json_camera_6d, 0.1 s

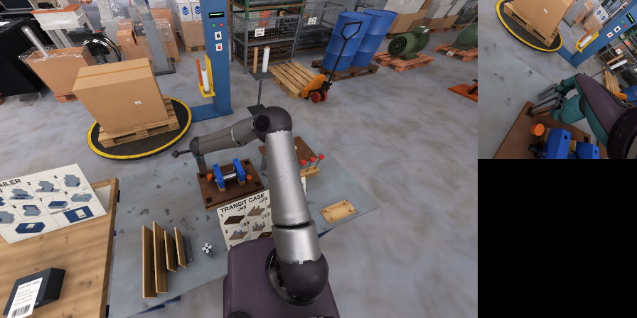R -217 1 901, 0 63 77, -35 -73 59, 24, tips 15 28 124, 24 67 125, 7 67 125, -10 41 57, -22 42 51. Base. Camera 1701, 0 -63 -77
{"arm": {"position": [-0.217, 0.001, 0.901], "rotation": [-0.937, 0.269, -0.222, -0.348, -0.726, 0.593], "gripper": 0.024, "thumb": [0.015, 0.028, 0.124], "index": [0.024, 0.067, 0.125], "middle": [0.007, 0.067, 0.125], "ring": [-0.010, 0.041, 0.057], "little": [-0.022, 0.042, 0.051]}, "base": [0.000, 0.000, 0.000]}

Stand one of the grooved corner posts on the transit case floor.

{"arm": {"position": [-0.221, 0.023, 0.911], "rotation": [-0.935, 0.271, -0.228, -0.354, -0.720, 0.596], "gripper": 0.009, "thumb": [0.017, 0.047, 0.118], "index": [0.022, 0.056, 0.122], "middle": [0.006, 0.057, 0.122], "ring": [-0.010, 0.043, 0.056], "little": [-0.021, 0.041, 0.052]}, "base": [0.000, 0.000, 0.000]}
